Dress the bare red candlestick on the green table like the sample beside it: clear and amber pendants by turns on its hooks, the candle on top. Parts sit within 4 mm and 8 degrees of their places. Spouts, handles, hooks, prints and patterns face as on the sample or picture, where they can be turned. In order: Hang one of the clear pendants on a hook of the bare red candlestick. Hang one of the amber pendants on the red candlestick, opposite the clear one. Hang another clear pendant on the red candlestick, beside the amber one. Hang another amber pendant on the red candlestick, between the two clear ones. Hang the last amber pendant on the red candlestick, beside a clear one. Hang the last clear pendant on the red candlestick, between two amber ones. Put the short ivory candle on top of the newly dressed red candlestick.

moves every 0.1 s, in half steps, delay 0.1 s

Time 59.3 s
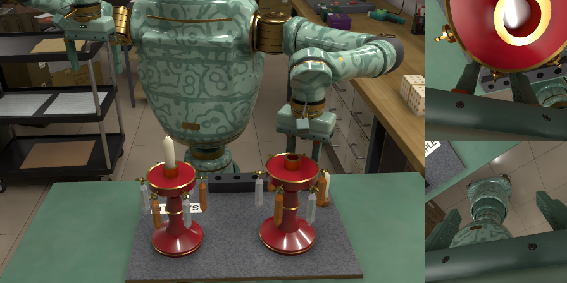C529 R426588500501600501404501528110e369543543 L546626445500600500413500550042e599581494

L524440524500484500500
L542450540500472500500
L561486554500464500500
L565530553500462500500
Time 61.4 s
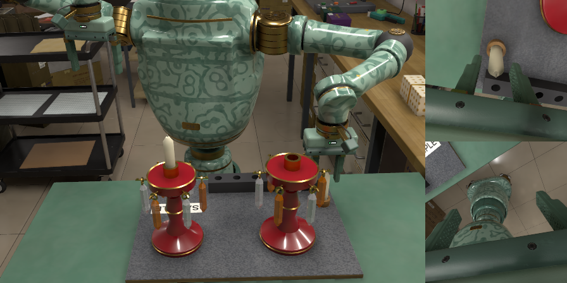C529 R426588500501600501404501528110e369543543 L563646459500600501400500501042e612583512

L501520502
L500512500
L500504500
hold
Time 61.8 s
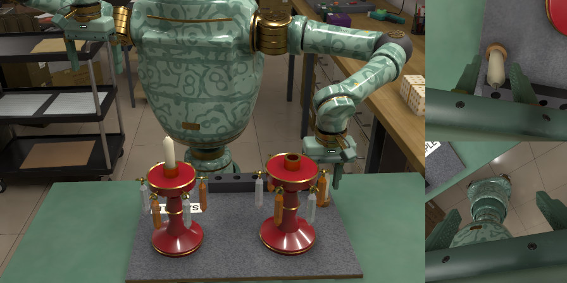C529 R426588500501600501404501528110e369543543 L563652459500600501400500501042e612584512

hold
L500500500500500500470
hold
hold
L500498503
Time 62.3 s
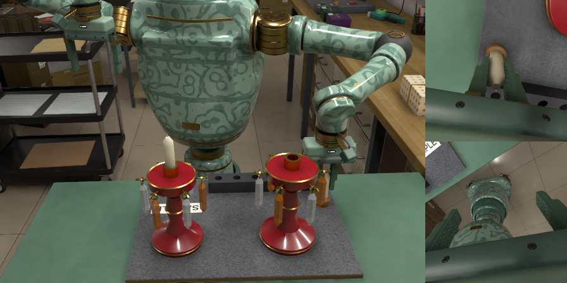C529 R426588500501600501404501528110e369543543 L563652459500600501400500501020e612584511

hold
hold
hold
L500484500
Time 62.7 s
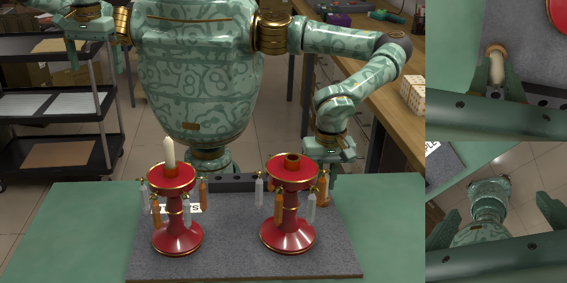C529 R426588500501600501404501528110e369543543 L563652460500600501400500501020e612584512

L500468500
L500450500
L500436500
L497418500
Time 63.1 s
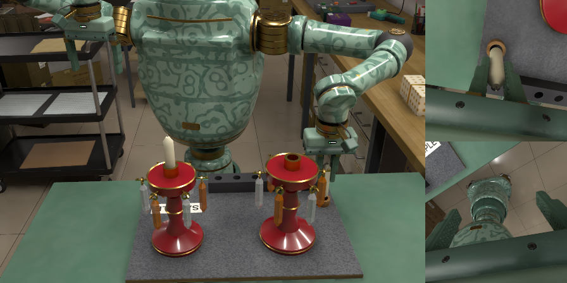C529 R426588500501600501404501528110e369543543 L563646459500600500400500500020e612583512

L490406497500500500500
L483400491
L475398482e479476461
Re500500500 L466398471e470468450
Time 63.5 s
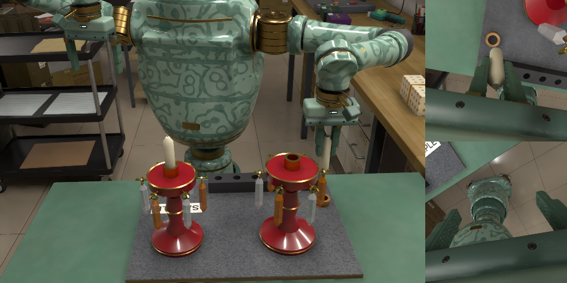C529 R426588500501600501404501528110e369543543 L560625458500600500400500501020e611581511

L462402461
L457412452
L454418445
L447432437
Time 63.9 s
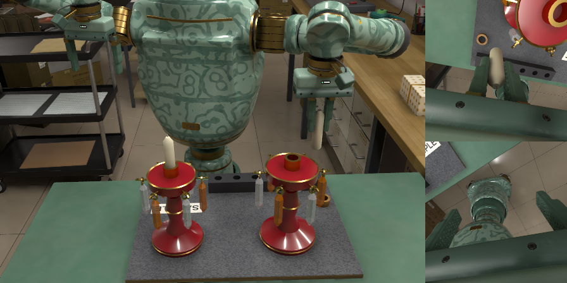C529 R426588500501600501404500528110e369543543 L552605449500600500400500501020e603574499

L444450430
L444476430
L453498438498502501500
L468508456
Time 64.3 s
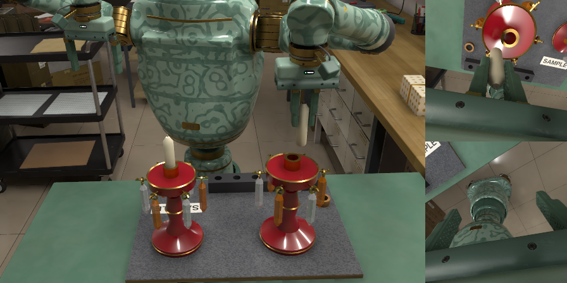C529 R426588500501600501404501528110e369543543 L541596435501600501400501501020e589566486

L483508475
hold
hold
hold
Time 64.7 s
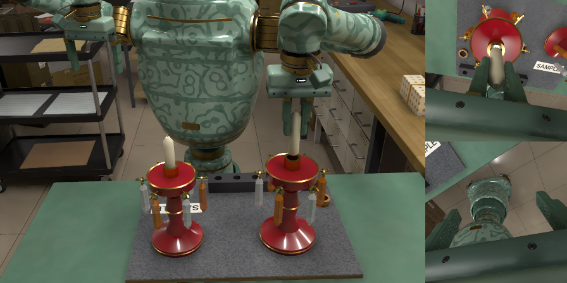C529 R426588500501600501404501528110e369543543 L537597430500600500400500501020e583567482

L500504500
L500510500
L500514500
L501518502
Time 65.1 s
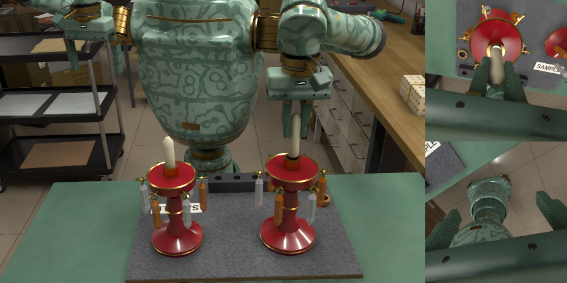C529 R426588500501600501404501528110e369543543 L537598430500600500400500501020e583568482

L501522502
L501526502
L500530500500498500500
L502536499
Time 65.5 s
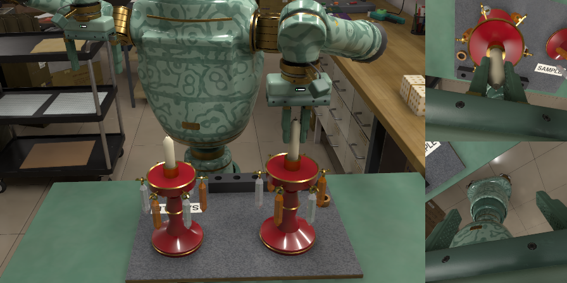C529 R426588500501600500404501528110e369543543 L537601431500600499400500502020e584570482

L502538499
L500534500
L500526500
hold
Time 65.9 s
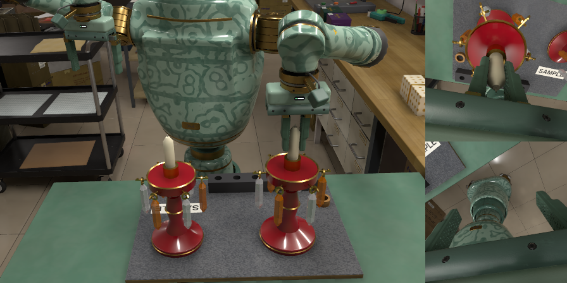C529 R426588500501600501404501528110e369543543 L537606430500600499400500501021e584572482

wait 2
L500508500
L501504502502500499526
L501502502
hold
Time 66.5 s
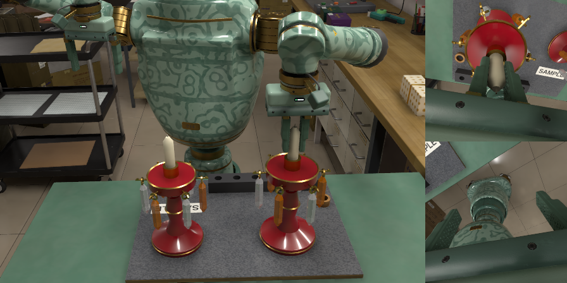C529 R426588500501600501404501528110e369543543 L537606430500600499400500501027e584573482

hold
L498494501500500500540
L500480500500500500540
L501462502500500500535
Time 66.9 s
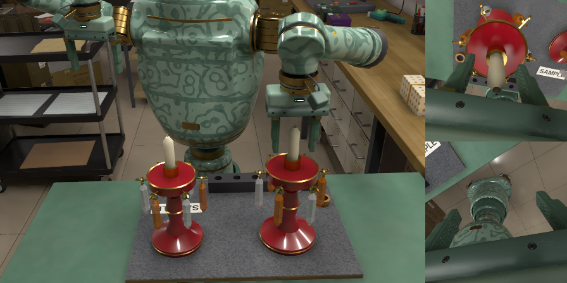C529 R426588500501600501404501528110e369543543 L537606430500600500400500501075e584572482

L501440504
L500428513
L501428530
L500438551e519444531
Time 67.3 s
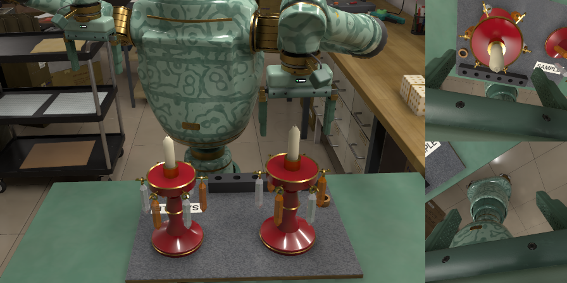C529 R426588500501600501404501528110e369543543 L537595431500600500400500501110e583566482

L503454574e536446545
L503470587e543460550
L502484580e537468547
L501492563e528470542
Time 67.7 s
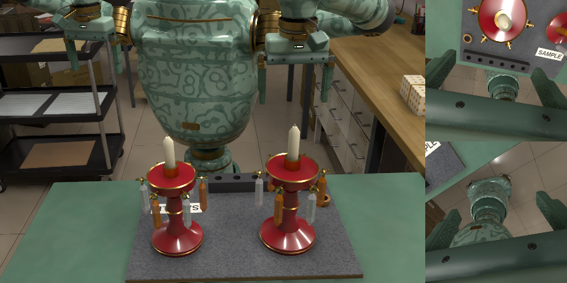C529 R426588500501600501404501528110e369543543 L538586445501600499400501500110e589556490

L501498537e516480526
L500500516e506492511
hold
hold
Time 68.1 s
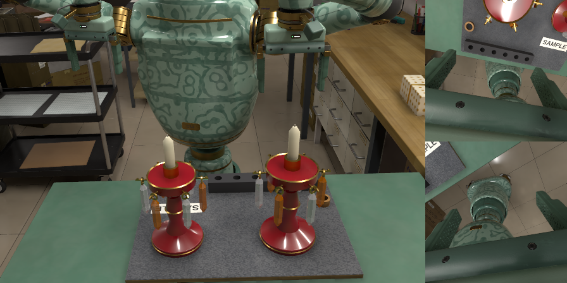C529 R426588500501600501404501528110e369543543 L539585454501600500400501500110e593552496

L500500500500502500500
hold
hold
hold
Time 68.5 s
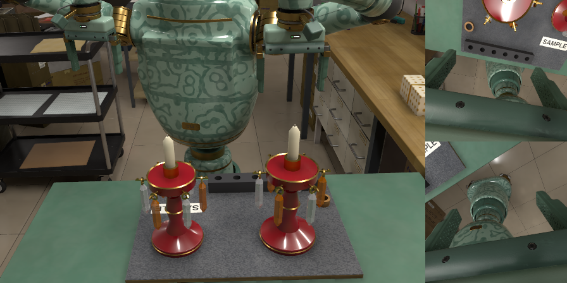C529 R426588500501600501404501528110e369543543 L538585454501600500400501501110e593552496

hold
hold
hold
hold
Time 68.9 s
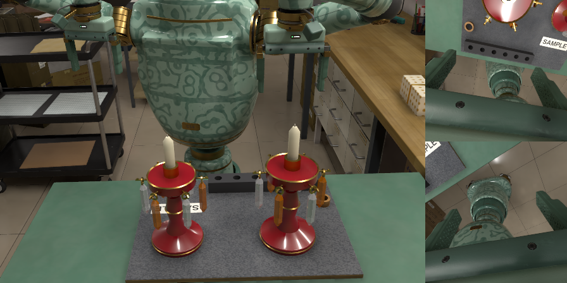C529 R426588500501600501404501528110e369543543 L538585454501600500400501501110e593552496

hold
hold
hold
hold
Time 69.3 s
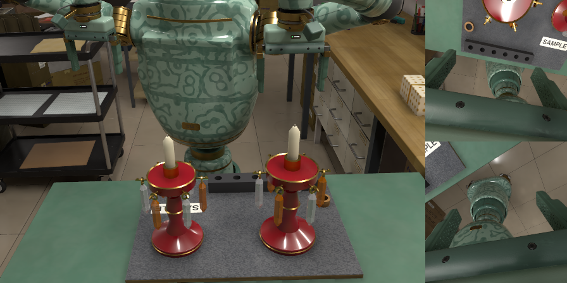C529 R426588500501600501404501528110e369543543 L538585454501600500400501501110e593552496

done
